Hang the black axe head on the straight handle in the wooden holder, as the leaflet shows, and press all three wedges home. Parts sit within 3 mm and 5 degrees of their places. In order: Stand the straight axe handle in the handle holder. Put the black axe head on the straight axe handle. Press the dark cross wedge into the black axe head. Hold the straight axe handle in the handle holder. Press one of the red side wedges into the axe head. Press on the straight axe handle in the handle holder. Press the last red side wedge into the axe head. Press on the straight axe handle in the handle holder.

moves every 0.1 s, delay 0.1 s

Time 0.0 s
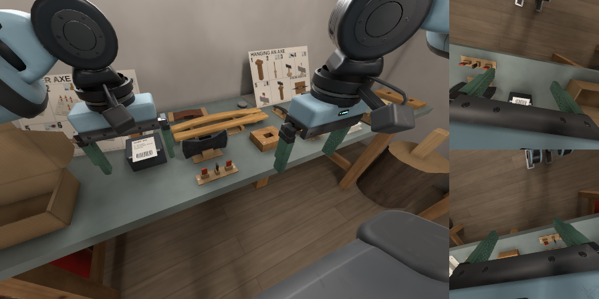C541 R540553307500600501408500462110e610483279 L457557308500600500408500461110e401517258 E478542

hold
R500496500 L500496500e500508503
R500488499501500500500e500489497 L501487499501500500500e503516507
R500481499e500481496 L501480500e506515508
R500481500e499478497 L500480500e509511507
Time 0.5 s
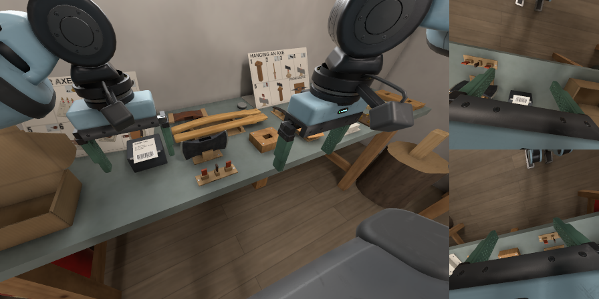C542 R539553308500600502408500462110e610483280 L457557309500600500408500461110e402526262 E478542

R500486501e498480499 L500486501e510511505
R500496501499500500500e498491502 L499498501499500500500e507513504
R500501501 L500503501
L500502500
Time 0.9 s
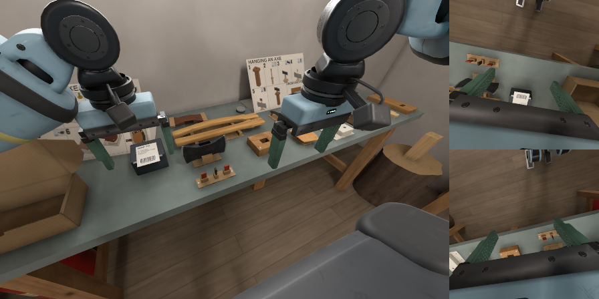C541 R538555311500600501408500462110e608483282 L456560312500600499408500461110e404536266 E478542

R500499500500500500500
R500499499
hold
B500499500
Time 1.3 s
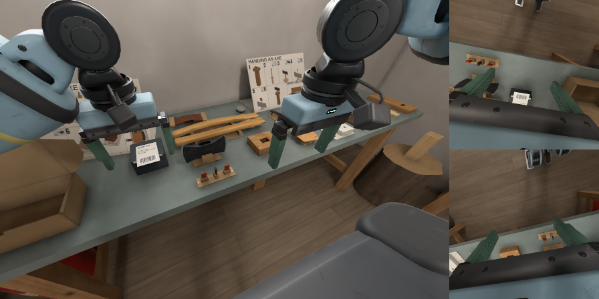C541 R538555310500600501408500462110e608483282 L456559312500600500408500461110e404536266 E478542

B501496500
B503493500
L501500501 B504489500
B505486500
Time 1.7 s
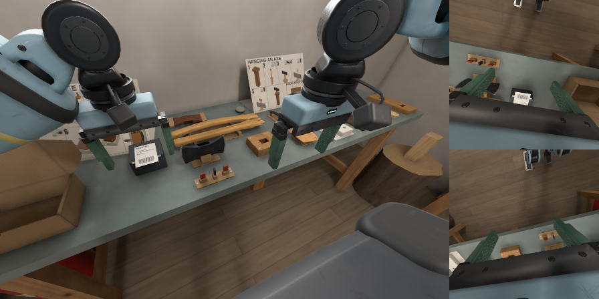C541 R538555310500600501408500462110e608483282 L456559312500600500408500461110e404536266 E478542

B506484500
B506481500
B507478500
B508476500
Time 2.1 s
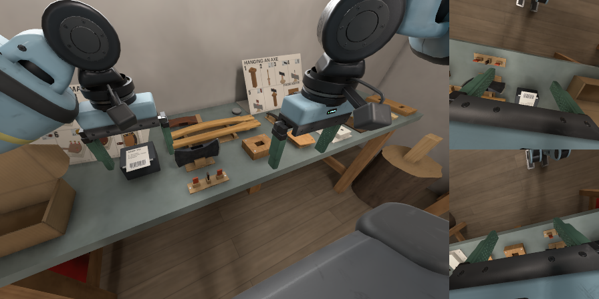C541 R538555310500600501408500462110e608483282 L456559312500600500408500461110e404536266 E478542

B509474500
B510471500
B511469500
B512468500
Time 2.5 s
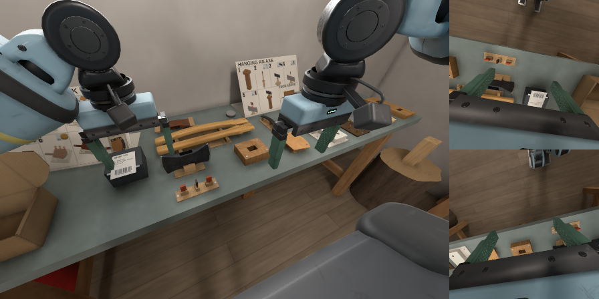C541 R538555310500600501408500462110e608483282 L456559312500600500408500461110e404536266 E478542

B512465500
B512464500
B513464500
B513463500
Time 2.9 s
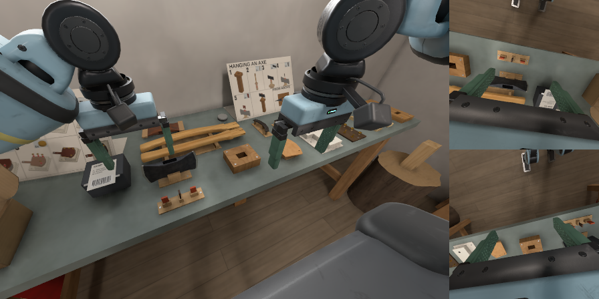C541 R538555310500600501408500462110e608483282 L456559312500600500408500461110e403536266 E478542

B513462501
B514461501
B514461500
B513461500
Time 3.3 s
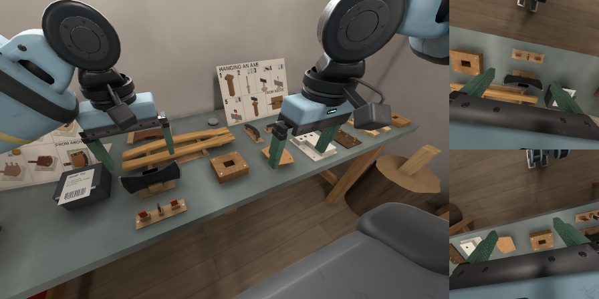C542 R538555310500600501408500462110e608483282 L456559312500600500408500461110e403536266 E478542

B513460500
B513461500
B513463500
B513464500
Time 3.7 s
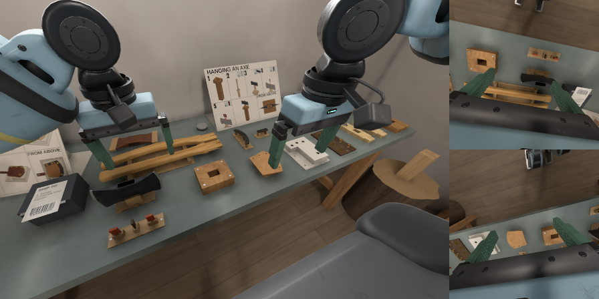C542 R538555310499600501408500462110e608483282 L456559312500600500408500461110e403536265 E478542

B513465500
B512466500
B511468500
B510470500
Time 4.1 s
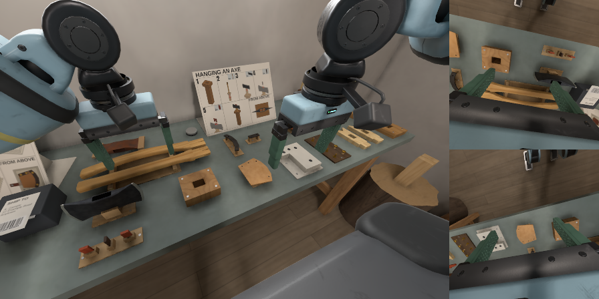C542 R538555310500600501408500462110e608483282 L456559312500600500408500461110e404536266 E478542

B509472500
B509474500
B508477500
B507479500
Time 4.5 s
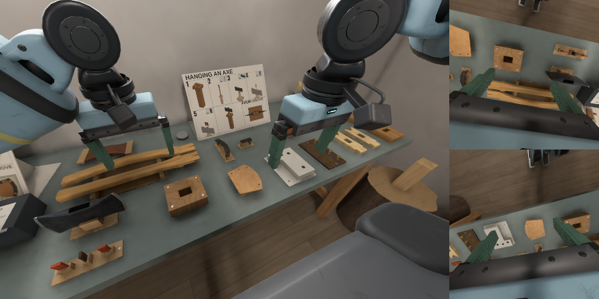C542 R538555310499600501408500462110e608483282 L456559312500600500408500461110e403536265 E478542

B506482500
B506485500
B505488500
B503490500
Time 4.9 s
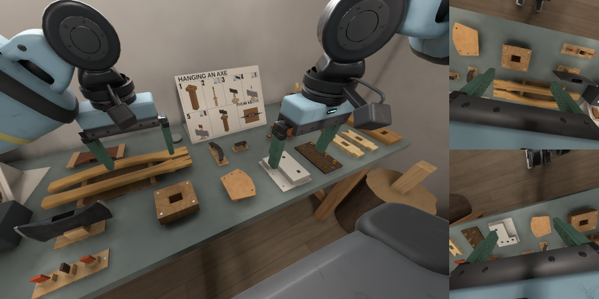C542 R538555310500600501408500462110e608483282 L456559312500600500408500461110e404536266 E478542

B502494500
B501497500
hold
hold
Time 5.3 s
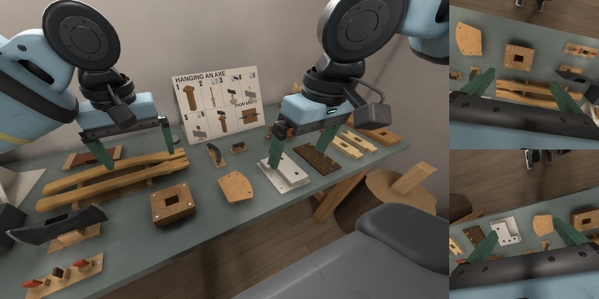C541 R538555310500600501408500462110e608483282 L456559312500600500408500461110e404536266 E478542

hold
hold
E503501
E521504
E551509
